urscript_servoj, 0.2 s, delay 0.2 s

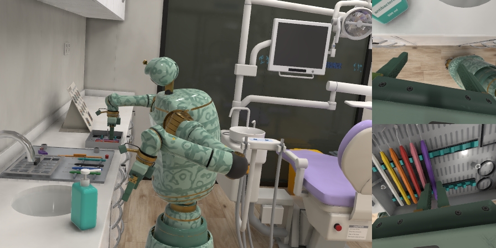R joints 113 107 -102 119 121 -108 55, 326 -512 37, 0 0 -100, -12 -99 0, 13. L joints -54 56 79 139 121 -103 28, 304 444 82, 32 -12 -94, -34 -94 0, 110. Torso joints 231. Base. Camera 450 1788 600, -23 -95 -19, -97 22 9
servoj([1.9690, 1.8601, -1.7877, 2.0809, 2.1100, -1.8878, 0.9549]) # right
rq_move(225) # right
servoj([-0.9355, 0.9705, 1.3709, 2.4259, 2.1164, -1.8012, 0.4883]) # left
rq_move(0) # left
set_torso([0.231])
set_base([0.000, 0.000, 0.0000])

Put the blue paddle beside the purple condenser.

servoj([1.9953, 1.7679, -1.6557, 2.2128, 2.3134, -2.0773, 1.2766]) # right
servoj([-0.9350, 0.9703, 1.3672, 2.4258, 2.1130, -1.7996, 0.4875]) # left
set_base([0.000, 0.000, -0.0001])
